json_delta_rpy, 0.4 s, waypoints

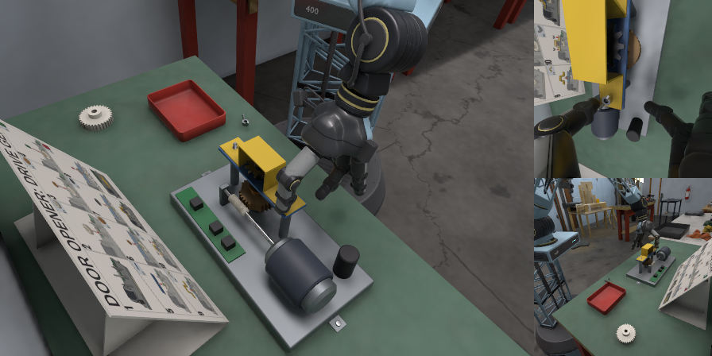R 730 175 138, 31 -15 -94, -85 40 -34, 75, tips 0 -51 176, 30 124 157, 0 47 178, -30 119 162. Camera 1166 286 676, -61 -26 -75, -46 89 7

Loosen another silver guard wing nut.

{"arm": {"position": {"x": 3.8, "y": -14.8, "z": 0.1}, "rotation": {"roll": 0.2, "pitch": 0.3, "yaw": -0.1}, "grip": 0.47, "thumb": {"thumb_x": 0.0, "thumb_y": 2.5, "thumb_z": 0.0}, "index": {"index_x": 0.0, "index_y": 0.0, "index_z": 0.1}, "middle": {"middle_x": 0.0, "middle_y": -0.1, "middle_z": 0.1}, "ring": {"ring_x": 0.0, "ring_y": 5.5, "ring_z": -5.6}}}
